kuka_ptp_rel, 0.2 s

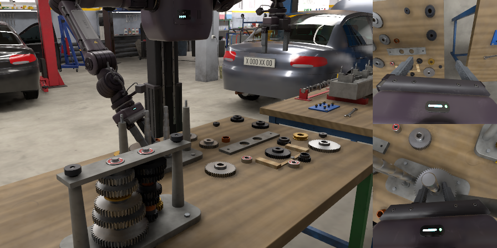R joints 84 78 -127 89 -15 12 -110, 496 -413 86, 46 33 -82, 57 -82 0, 37. L joints 130 47 -124 118 -75 22 157, 427 206 328, 0 0 -100, 0 100 0, 110. Torso joints 818. Base. Camera 1383 -868 439, -79 54 -29, 56 83 -1

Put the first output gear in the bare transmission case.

R: PTP_REL {A1 -2.97, A2 -2.19, A3 -0.33, A4 -2.43, A5 3.38, A6 0.46, A7 0.80}
R: GRIP(0.0)
